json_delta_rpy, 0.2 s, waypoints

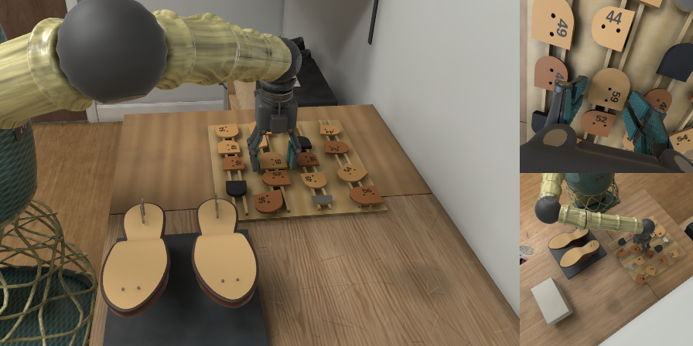R 716 44 34, 0 0 -100, 99 16 0, 70. Base. Camera 694 -889 655, -1 82 -58, 100 3 3

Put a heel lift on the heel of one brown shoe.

{"arm": {"position": {"x": 0.0, "y": 0.0, "z": 15.0}, "rotation": {"roll": 0.0, "pitch": -0.1, "yaw": 0.0}, "grip": 0.43}, "base": {"forward": 0.1, "left": 0.0, "turn_left": 0.0}}
